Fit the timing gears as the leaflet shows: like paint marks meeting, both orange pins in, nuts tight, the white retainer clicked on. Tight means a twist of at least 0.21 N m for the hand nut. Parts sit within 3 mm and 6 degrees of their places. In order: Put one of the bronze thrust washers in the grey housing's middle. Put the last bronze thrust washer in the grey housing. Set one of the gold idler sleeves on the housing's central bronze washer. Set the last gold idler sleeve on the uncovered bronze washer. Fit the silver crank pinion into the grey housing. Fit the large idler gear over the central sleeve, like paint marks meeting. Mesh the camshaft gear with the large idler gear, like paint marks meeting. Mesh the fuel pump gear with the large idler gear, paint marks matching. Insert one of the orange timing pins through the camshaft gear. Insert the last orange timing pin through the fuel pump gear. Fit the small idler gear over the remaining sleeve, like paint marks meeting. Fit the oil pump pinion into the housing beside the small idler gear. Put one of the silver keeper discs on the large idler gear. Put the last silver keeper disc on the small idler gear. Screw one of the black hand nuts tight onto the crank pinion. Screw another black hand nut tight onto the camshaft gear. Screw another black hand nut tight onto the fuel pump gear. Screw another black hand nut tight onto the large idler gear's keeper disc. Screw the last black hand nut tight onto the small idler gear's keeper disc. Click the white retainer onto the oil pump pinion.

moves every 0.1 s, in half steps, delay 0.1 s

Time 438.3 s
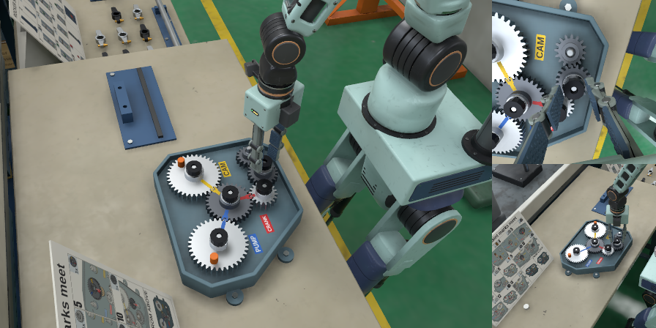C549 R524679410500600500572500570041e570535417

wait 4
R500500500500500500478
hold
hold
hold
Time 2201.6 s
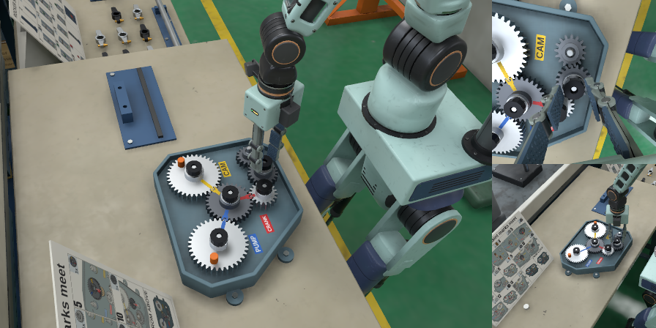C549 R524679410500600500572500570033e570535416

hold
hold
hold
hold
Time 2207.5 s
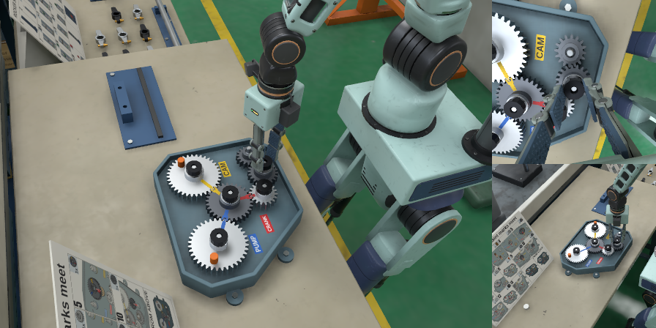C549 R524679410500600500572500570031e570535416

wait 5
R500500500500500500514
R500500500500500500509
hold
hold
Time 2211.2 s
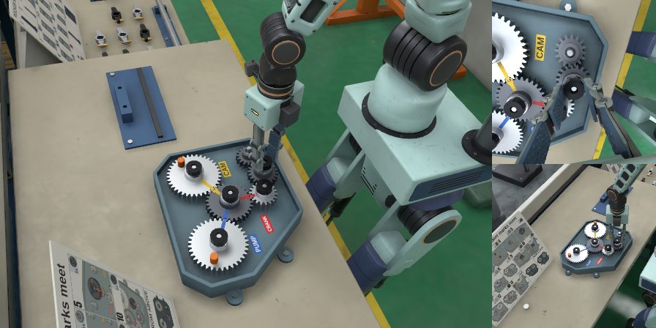C549 R524679410500600500572500570032e570535416

hold
hold
hold
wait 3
R500500500500500500515
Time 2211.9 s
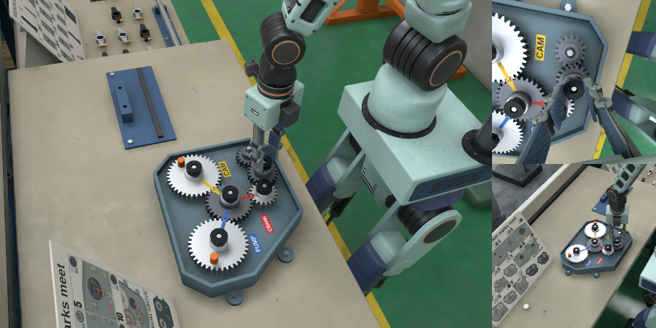C549 R524679410500600500572500570031e570535416

R500500500500500500509
hold
hold
hold
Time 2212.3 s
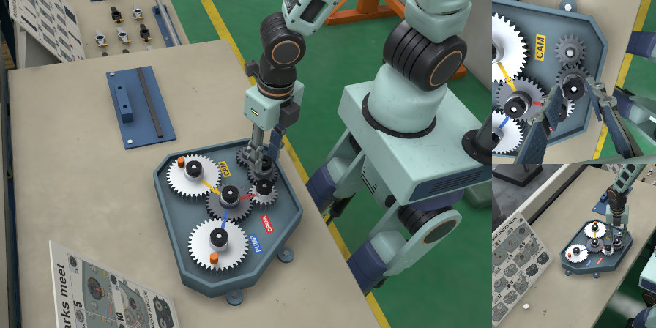C549 R524679410500600500572500570040e570535416

hold
hold
hold
R500500500500500500478
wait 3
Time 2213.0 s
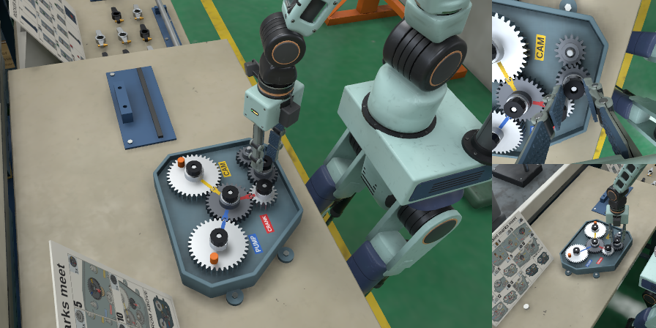C549 R524679410500600500572500570032e570535416

hold
hold
hold
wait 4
R500500500500500500514
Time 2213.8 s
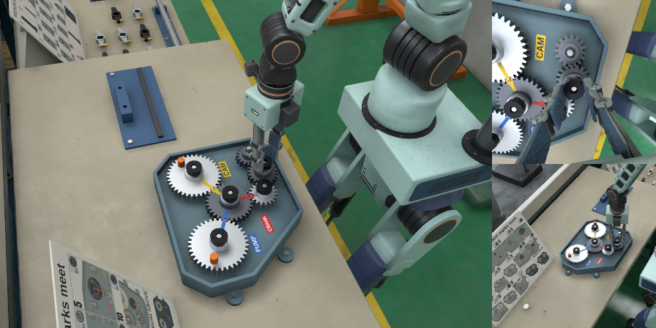C549 R524679410500600500572500570031e570535416

R500500500500500500509
hold
hold
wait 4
R500500500500500500478
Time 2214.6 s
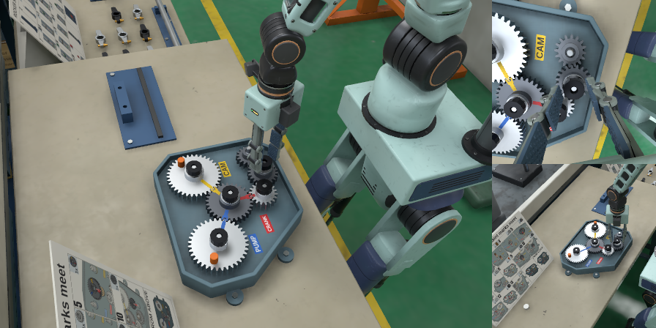C549 R524679410500600500572500570041e570535416

hold
hold
hold
hold
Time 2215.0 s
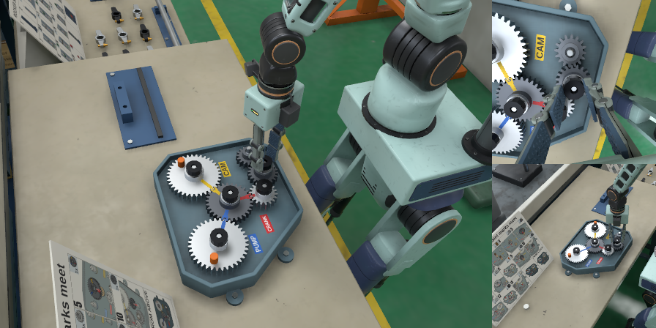C549 R524679410500600500572500570032e570535416

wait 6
R500500500500500500515
R500500500500500500509
hold
hold
hold
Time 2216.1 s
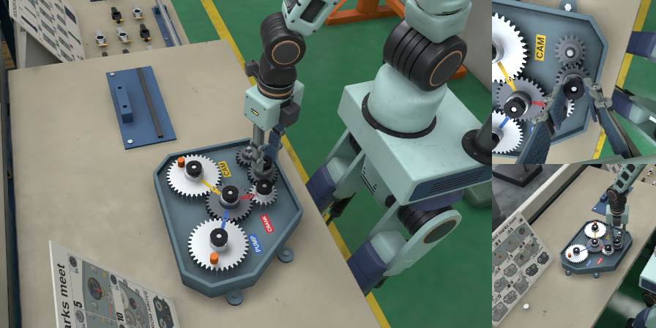C549 R524679410500600500572500570033e570535416

hold
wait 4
R500500500500500500478
hold
hold
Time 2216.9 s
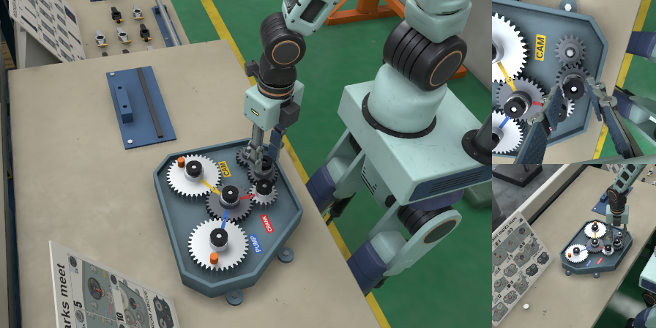C549 R524679410500600500572500570040e570535416

hold
hold
hold
hold
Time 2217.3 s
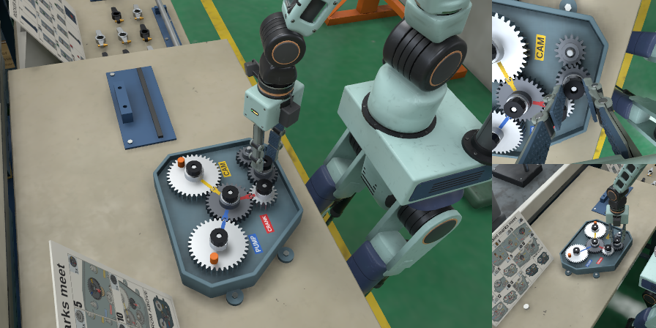C549 R524679410500600500572500570031e570535416

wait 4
R500500500500500500514
R500500500500500500509
hold
hold
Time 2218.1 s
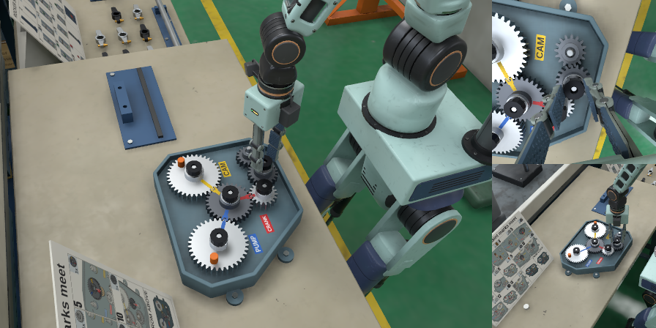C549 R524679410500600500572500570038e570535416

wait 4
R500500500500500500478
hold
hold
hold
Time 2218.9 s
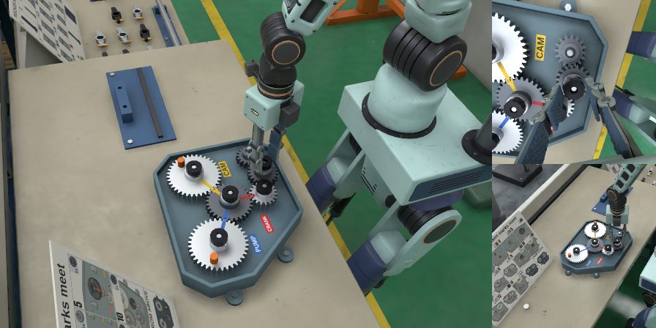C549 R524679410500600500572500570033e570535416

hold
hold
hold
hold
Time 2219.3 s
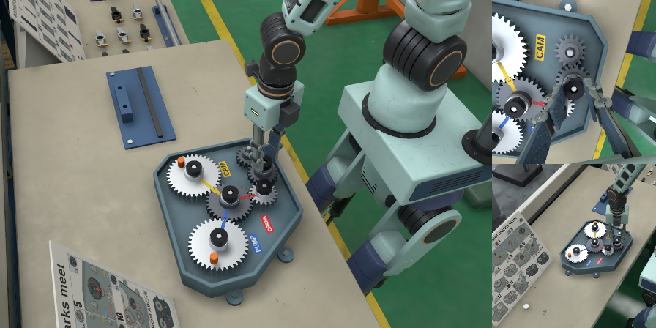C549 R524679410500600500572500570031e570535416

hold
hold
hold
R500500500500500500514
R500500500500500500509
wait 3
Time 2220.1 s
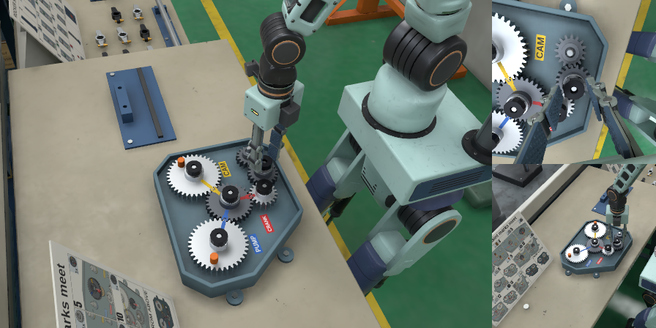C549 R524679410500600500572500570041e570535416

hold
hold
hold
R500500500500500500478
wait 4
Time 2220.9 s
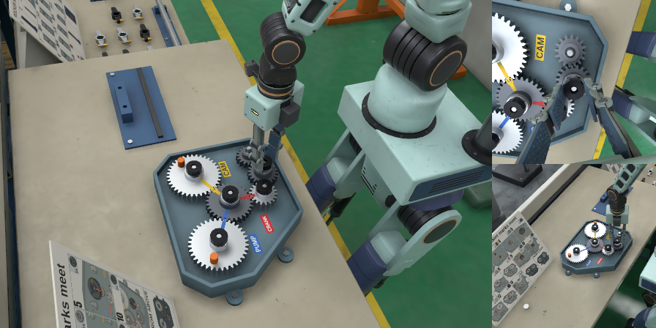C549 R524679410500600500572500570032e570535416

hold
hold
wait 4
R500500500500500500514
R500500500500500500509
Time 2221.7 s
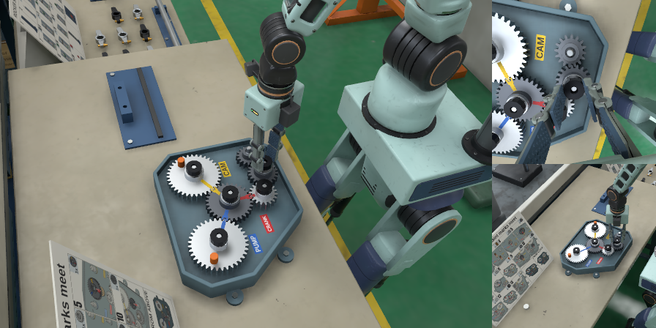C549 R524679410500600500572500570031e570535416

hold
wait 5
R500500500500500500478
hold
hold
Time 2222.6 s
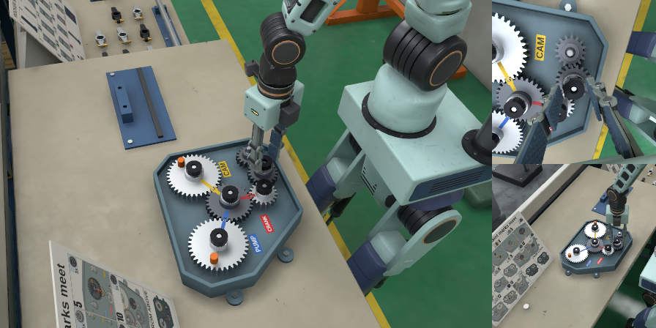C549 R524679410500600500572500570040e570535416

hold
hold
hold
hold
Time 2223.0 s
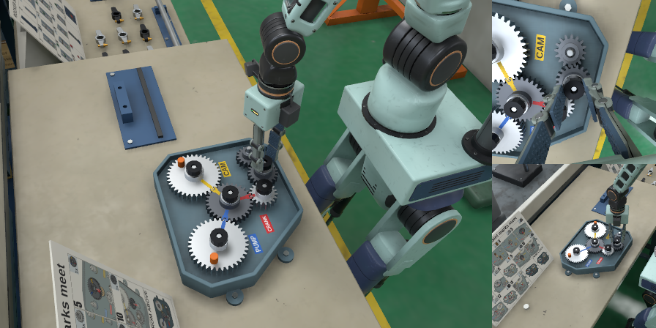C549 R524679410500600500572500570031e570535416

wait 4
R500500500500500500514
R500500500500500500509
hold
hold
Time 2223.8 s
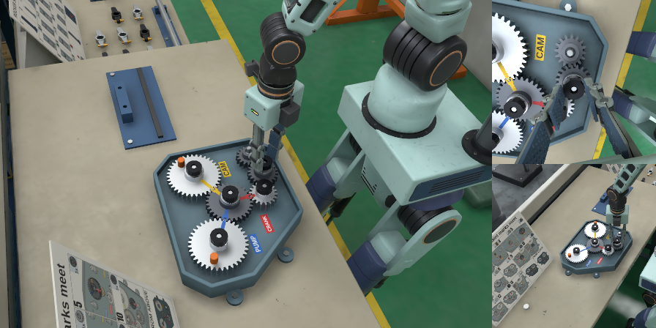C549 R524679410500600500572500570038e570535416

hold
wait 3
R500500500500500500478
hold
hold
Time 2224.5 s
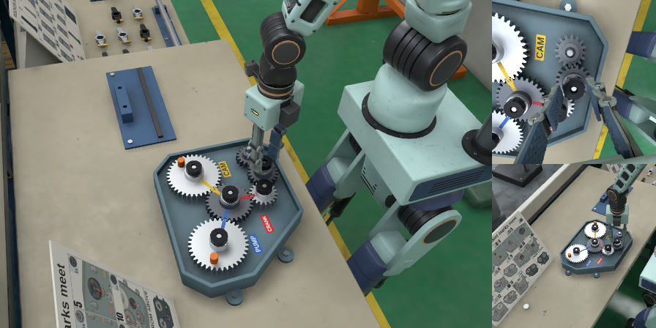C549 R524679410500600500572500570036e570535416

hold
hold
hold
hold
